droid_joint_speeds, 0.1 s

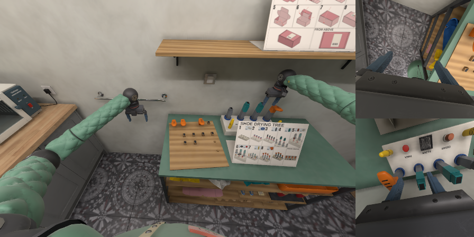R joints 76 55 -80 66 -97 84 9, 905 -617 1081, 0 0 -100, -1 100 0, 61. L joints 39 45 -41 102 58 -103 41, 759 329 1006, 0 0 -100, 6 -100 0, 110. Torso joints 873. Base. Camera 147 3 1635, 71 5 -70, 6 -100 0

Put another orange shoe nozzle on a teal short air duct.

[-0.08, -0.06, -0.02, 0.37, -0.07, -0.05, 0.43, 0.45, 0.00, 0.00, 0.00, 0.01, 0.00, 0.00, 0.01, 0.00, 0.000, 0.000, 0.000, 0.00]
